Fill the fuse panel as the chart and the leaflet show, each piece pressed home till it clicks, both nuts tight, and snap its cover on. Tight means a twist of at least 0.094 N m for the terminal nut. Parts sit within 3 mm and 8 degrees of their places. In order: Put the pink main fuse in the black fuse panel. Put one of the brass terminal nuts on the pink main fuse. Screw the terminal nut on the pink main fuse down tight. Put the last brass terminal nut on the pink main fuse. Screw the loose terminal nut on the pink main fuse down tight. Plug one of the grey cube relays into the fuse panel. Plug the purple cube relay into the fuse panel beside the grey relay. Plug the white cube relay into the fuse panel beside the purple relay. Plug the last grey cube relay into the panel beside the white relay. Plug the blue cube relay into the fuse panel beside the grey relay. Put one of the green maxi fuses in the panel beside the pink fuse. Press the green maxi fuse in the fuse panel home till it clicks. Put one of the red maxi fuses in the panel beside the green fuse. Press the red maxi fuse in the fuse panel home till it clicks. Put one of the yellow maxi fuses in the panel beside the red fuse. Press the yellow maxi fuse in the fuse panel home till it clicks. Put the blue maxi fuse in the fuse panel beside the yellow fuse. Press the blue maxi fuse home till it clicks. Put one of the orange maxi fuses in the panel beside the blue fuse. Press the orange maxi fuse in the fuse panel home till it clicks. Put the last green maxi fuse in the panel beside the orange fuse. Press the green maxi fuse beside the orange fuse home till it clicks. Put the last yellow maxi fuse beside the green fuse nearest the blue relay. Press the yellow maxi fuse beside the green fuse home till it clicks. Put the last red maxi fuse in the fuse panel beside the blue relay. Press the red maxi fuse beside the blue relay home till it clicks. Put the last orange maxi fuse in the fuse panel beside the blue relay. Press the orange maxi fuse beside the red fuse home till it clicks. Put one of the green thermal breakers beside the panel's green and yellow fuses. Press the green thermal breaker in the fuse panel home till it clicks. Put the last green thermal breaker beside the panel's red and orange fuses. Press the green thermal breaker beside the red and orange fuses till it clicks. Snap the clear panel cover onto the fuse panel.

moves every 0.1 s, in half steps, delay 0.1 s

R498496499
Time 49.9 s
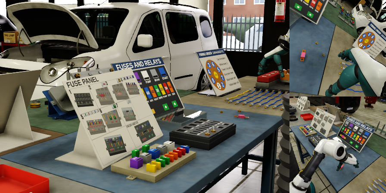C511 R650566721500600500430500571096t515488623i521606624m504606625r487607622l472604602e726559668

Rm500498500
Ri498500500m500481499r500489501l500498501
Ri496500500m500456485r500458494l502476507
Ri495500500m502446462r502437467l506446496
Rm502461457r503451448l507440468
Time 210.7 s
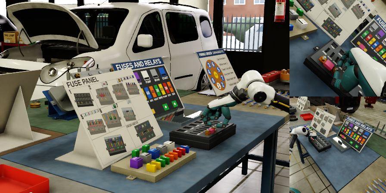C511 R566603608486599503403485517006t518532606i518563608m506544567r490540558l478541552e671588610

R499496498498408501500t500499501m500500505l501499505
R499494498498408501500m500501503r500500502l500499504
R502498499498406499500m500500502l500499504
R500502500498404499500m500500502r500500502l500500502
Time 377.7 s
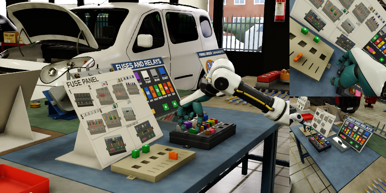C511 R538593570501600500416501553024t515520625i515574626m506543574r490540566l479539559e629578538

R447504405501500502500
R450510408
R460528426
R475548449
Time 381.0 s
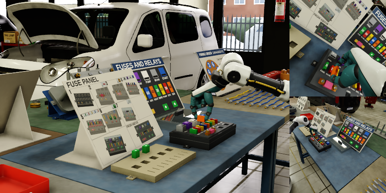C511 R556591609500600500415500553013t515526624i516565625m506545562r490542556l478542551e654560577

R554496599
R554496599
R552498599
R550504594
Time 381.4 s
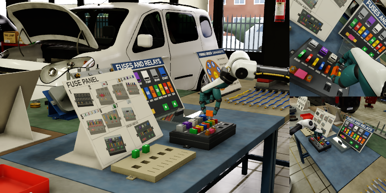C511 R567591629500600500415500553013t515526624i516565625m506545562r490543556l478542551e664545588

R545512583
R531526557
R517538528
R506530505
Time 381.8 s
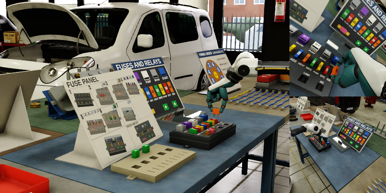C511 R575595645500600499415500553013t515526624i516565625m506545562r490543556l478542551e664543588

Rt503518495i502483495
hold
hold
hold
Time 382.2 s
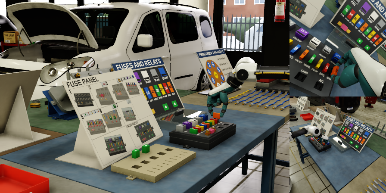C511 R575598645500600500415500553013t516526624i515565626m506545562r490543556l478542551e663545588

R501498498503498497500
R499498498505496496500
R499502496
R499504498
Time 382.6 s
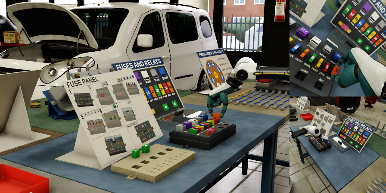C511 R575598645501600501415500552013t516526624i515565626m506545562r490543556l478542551e663546587

R501510498
R501512498
R503514495
R503512497
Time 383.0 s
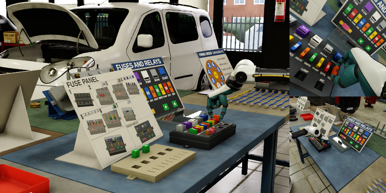C511 R575601645501600502414500552013t516526624i515565626m506545562r490543556l478542551e661548586

R503514497
R501512498
R501510498
hold
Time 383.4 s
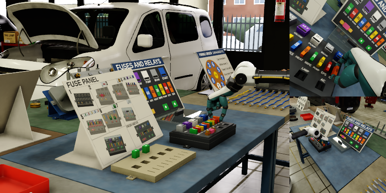C511 R575602645501600502414500552013t516527624i515565626m506545562r490543556l478542551e661549585

hold
hold
R501504498t500509498i501491498
R501498498500500500500t500501500i500499500
R501496498t500498500i500502500
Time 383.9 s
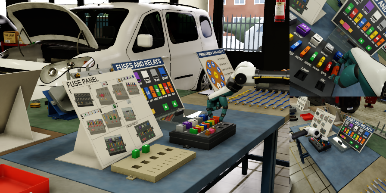C511 R575602645501600502414500552014t516526624i515565626m506545562r490543556l478542551e661549586

R501494498t500496500i500504500
R501482498t500493500i500509500m500499503r500499502l500499501
R503470495t499494500i500507500m500499507r500496504l501497503
R505466494t499498500m500499508r500499505l500498505
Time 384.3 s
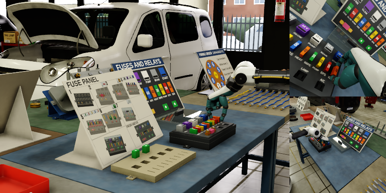C511 R575601646501600502414500552021t516522624i515570626m506544563r490543556l478541551e662548586

R507472494499500498500m500500506r500499503l500499503
R510478493493502492500m500500505r500501504l500500502
R517486487487502483500i500499500l501500502
R520490484481504478500r500501503
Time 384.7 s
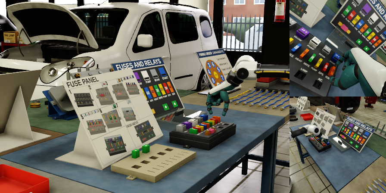C511 R576596645505600499415504552024t515519624i515575626m506543573r490541562l478539556e662544588

R522494483483504478500r500500502l501500502
R514502485490502486500l500500502
R508512491496500495500r500499501
R505520496r500499501l500500501
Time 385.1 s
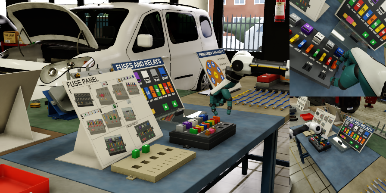C511 R580596642517598490417519553024t515519624i515574626m506543574r490541565l479539559e658545587

R503526497
R505532496i499503500
R505536496
R505532496i499506501
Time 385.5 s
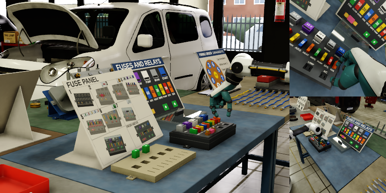C511 R579598642515598491417518553022t515519624i516569625m507543574r490540566l479539559e657546586

R507526496i499507502
R508502493i499509502
R508480493i499510502
R507478496i499509502
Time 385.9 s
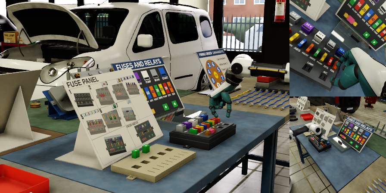C511 R580598642515598490417518553023t515520624i515572625m507543574r490540566l479539559e658546586

R503482497i500504501
R502490493i500497500
Ri501495499
hold
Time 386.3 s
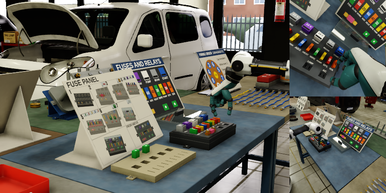C511 R580596642517598490417520553025t515520624i515577626m507543574r490540566l479539559e658545587

hold
R501486498
R501476498
R501476498
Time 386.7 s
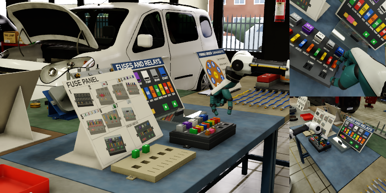C511 R580594642517598490417520553024t515519624i515574625m507543574r490540566l479539559e658543588

hold
hold
hold
B501500499
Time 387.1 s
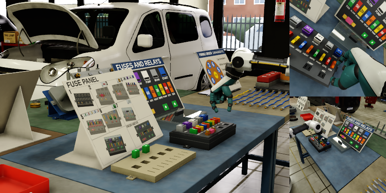C511 R580592642516598490417519553024t515519624i515574625m507543574r490540566l479539559e659543588

B505504490
B513510474
B522517457
B529522443
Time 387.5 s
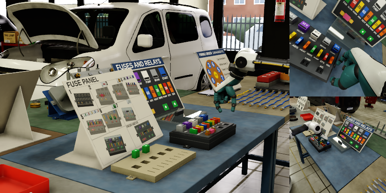C511 R588593645515598488421519558024t515520624i515574625m507543574r490540566l479539559e662543585

B533525436
B534525435
B530522441
B524518452
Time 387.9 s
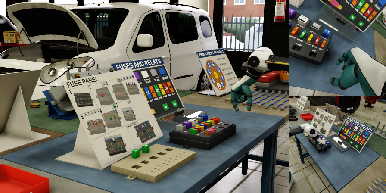C511 R606592647514598486433520572024t515520624i515574625m507543574r490540566l479539559e669543576

B516512468
hold
hold
hold
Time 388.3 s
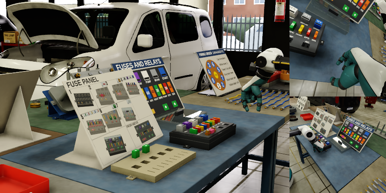C511 R612593648512598485437520575024t515519624i515574625m507543574r490540566l479539559e671543573

hold
hold
R496494493
hold
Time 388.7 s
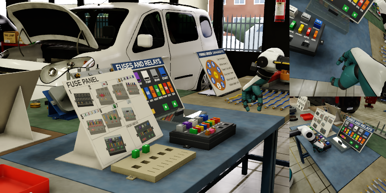C511 R612592648513598485437520575024t515519624i515574625m507543574r490540566l479539559e671543573

hold
hold
hold
R498496492t500501500i500499500
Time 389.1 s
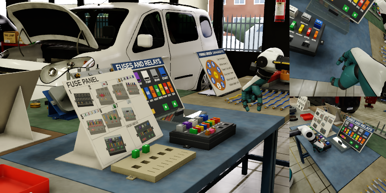C511 R612593648513598485437520575024t515519624i515574625m507543574r490540566l479539559e671543573

R476496476t500505500i500495500
R454496457
R430498439501496502500t500505500i500495500
R419496430503492503500t500503499i500497499
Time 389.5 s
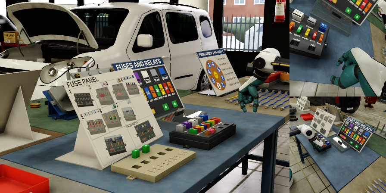C511 R604593641512598485436519575017t515524624i516569625m507543574r490540566l479539559e669547571

R415496425504490505500t501509498i501491498m500500498r500500498l500501499
R415498425504490505500t500502500i500497500m499500500r500500501l501500500
R414498425504490505500t500506499i500494499m500500499r500500499l500500499
R412498426506490505500t499496501i499504501m500500502r500500501l500500501
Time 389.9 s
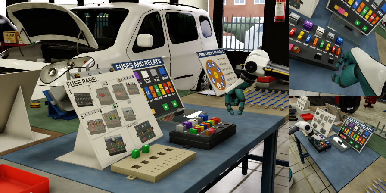C511 R587593627510599489431515571009t515530624i516564625m506543573r490540565l479539559e661557566

R411498424506490505500
R413498423504490505500
R413498423503492503500
R415498425503490503500
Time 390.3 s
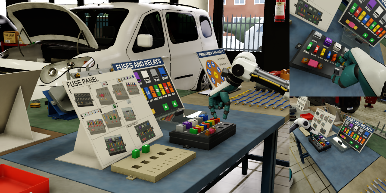C511 R568593612507599493426510566014t515526624i515567625m506543575r490540566l478539560e645568556

R415498425504490505500
R414498425504490505500
R414498425506490505500
R414498425506490505500
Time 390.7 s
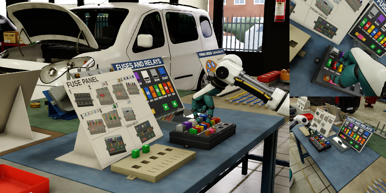C511 R550593597505600496421506561014t515526624i515567625m506543575r490540566l478539560e628573543

R415498425504490505500
R415496423504490505500
R415496425506492505500
R414496425506492505500
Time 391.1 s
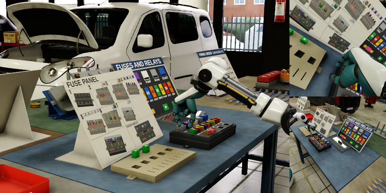C511 R535593584502600498417503556014t515526624i515567625m506543575r490540566l478539560e617574532

R415498425503494503500
R415498425
R414498425
R414496425
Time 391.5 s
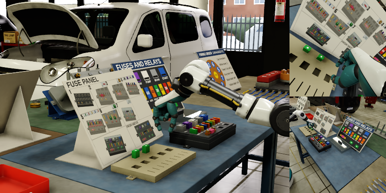C511 R515594567501600500416501554014t515526624i515567625m506543575r490540566l478539560e601568516

R414498425
R418504428
R438526443501500502500
R460550462
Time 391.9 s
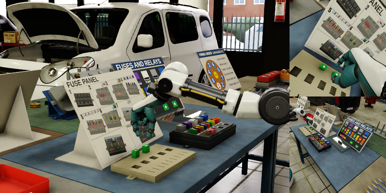C511 R498596554501600500415500553014t515526624i515567625m506543575r490540566l478539560e591558509

R482558482
R494548493
R502526499
hold
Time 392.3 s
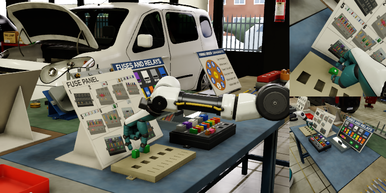C511 R495606551500600500415500553014t515526624i515567625m506543575r490540566l478539560e590557508

hold
R501498498
R501498498
hold
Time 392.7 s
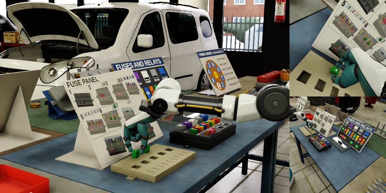C511 R496606551500600500416500554014t515526624i515567625m506543575r490540566l478539560e590557508

R501500498t500505500i500495500
R501506498
R501508498t500505500i500495500
Rt500504500i500495500
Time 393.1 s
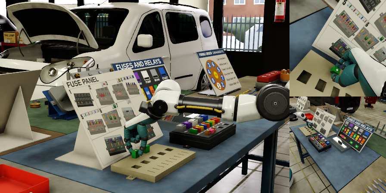C511 R496608552500600500415500553007t515531624i515563625m506543575r490540566l478539560e590557509

Rt500504500i500495500
Rt500504500
Rt501503499i501496499m500500499
Rt501508497i502491497m500500497r500500498l501500498
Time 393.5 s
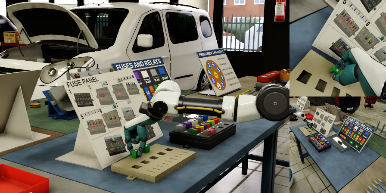C511 R496608552500600500416500554004t515532625i515560626m506543574r490540566l478539560e590557509

R501484498t501513496i502487495r500500497
R501462498t501513496m500500497r500500497l501500497
R504436501t501513496i502487496m500500497r500500497
R512418507i502488496m500500497r500500497l501500498
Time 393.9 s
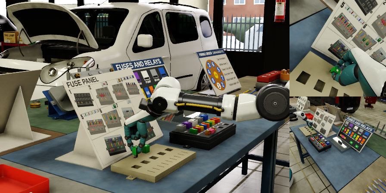C511 R496602552500600500416500554003t515533624i516559625m506544571r490540562l479539557e590557508

R532422524m500500497r500500497l500500498
R560446549
R580476566m500500497r500500497l500500498
R586488573
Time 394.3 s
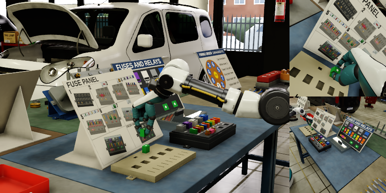C511 R506591561500600500416499554003t515533624i516559625m507544567r490540559l479539554e595563513

R586494573m500500497r500501498l500501498
R586496573
R586496573m500501497r499501499l500501499
R586496573
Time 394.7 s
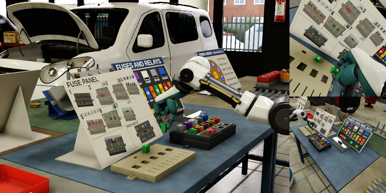C511 R523591576500600500416500554003t515533624i516559625m507544564r490541557l479540552e607570524

R588496572r500501499l500501499
R586496573
R586496573
R586496573r499501499
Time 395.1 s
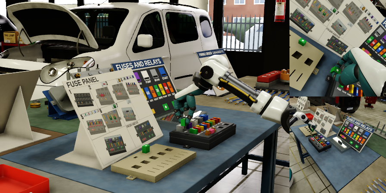C511 R541591592500600500416500554004t515533624i516559625m507545563r490542556l478541551e622573538

R588496572
R586496573
R586496573
R586496573
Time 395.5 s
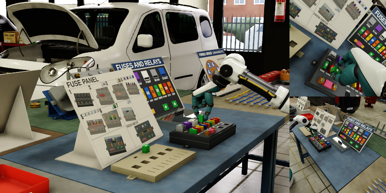C511 R559591607500600500416500554004t515533624i516559625m507545563r489543556l478542551e641570553

R583500570
R580508566
R563522550
R538536529
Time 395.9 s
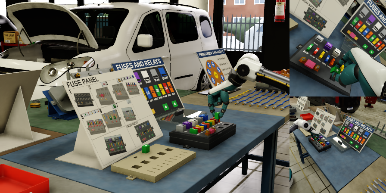C511 R574593621500600500416500554004t515533624i516559625m507545563r489543556l478542551e659562563

R514536511
hold
R499502498
hold
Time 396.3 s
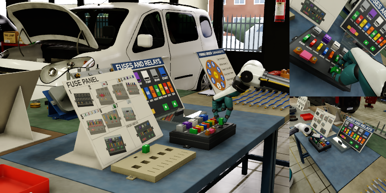C511 R576598622500600500416500553004t515533624i516559625m507545563r489543556l478542551e660562562

hold
R499498496501502502500
R499500496501504504500
R499504496501504504500
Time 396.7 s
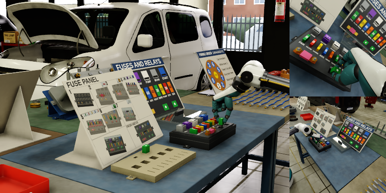C511 R576599622499600500416499555004t515533624i516559625m507545563r489543556l478542551e661563562

R499506498
R499510496
R501510496
R501510498
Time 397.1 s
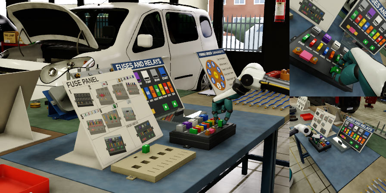C511 R575601622498600500417498555004t515533624i516559625m507545563r489543556l478542551e661564561

R501510498
R499510498
R501508498
hold
